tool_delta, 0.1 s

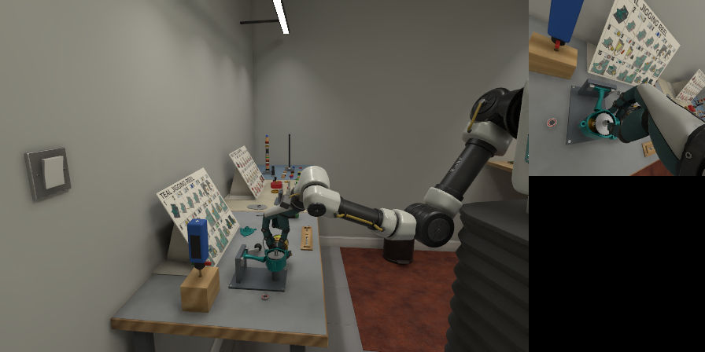R 25 373 826, -4 100 7, -79 -7 61, 17, tips 15 31 124, 24 63 126, 6 63 125, -10 40 66, -22 40 59. Base. Camera 1300, 0 21 98, 100 2 0

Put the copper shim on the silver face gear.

R500501490500500500499t500500500i500500500m500501500l500500500 B500500500
